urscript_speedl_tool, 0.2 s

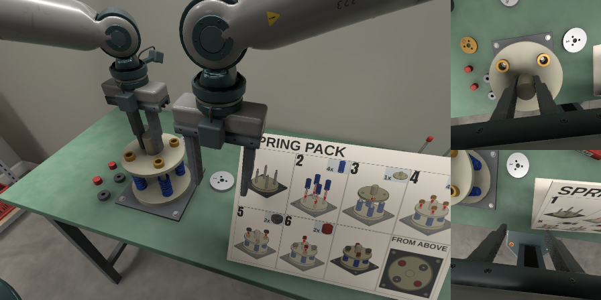R -8 316 265, 0 100 0, 96 0 -29, 80. L -189 356 423, 0 100 0, 96 0 -29, 34. Base. Head 17 41. Camera 523, 0 66 75, 100 0 0

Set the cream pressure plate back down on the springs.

speedl(in_tool([0.000, 0.000, 0.000, 0.00, 0.00, 0.00]), a=5) # right
rq_move(96) # right
speedl(in_tool([0.002, 0.000, 0.025, 0.00, 0.00, 0.00]), a=5) # left
rq_move(208) # left
set_base([0.000, 0.000, 0.00])
set_head([0.00, 0.00])
